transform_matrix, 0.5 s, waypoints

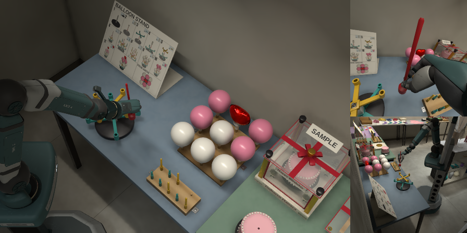R 417 346 269, -4 46 -89, 98 17 4, 0, tips 15 35 124, 16 53 126, 6 45 63. Base. Camera 574 -633 1597, 1 58 -82, 100 -1 1
matrix: -0.171 0.984 -0.045 0.417 0.870 0.172 0.461 0.346 0.462 0.040 -0.886 0.269; gripper: 0.000; thumb: 0.015 0.035 0.124; index: 0.016 0.053 0.126; middle: 0.006 0.045 0.063
base: 0.000 0.000 0.000

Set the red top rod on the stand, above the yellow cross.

matrix: -0.373 0.913 -0.167 0.330 0.802 0.407 0.437 0.444 0.467 0.029 -0.884 0.264; thumb: 0.016 0.045 0.121; index: 0.018 0.043 0.122; middle: 0.006 0.045 0.062
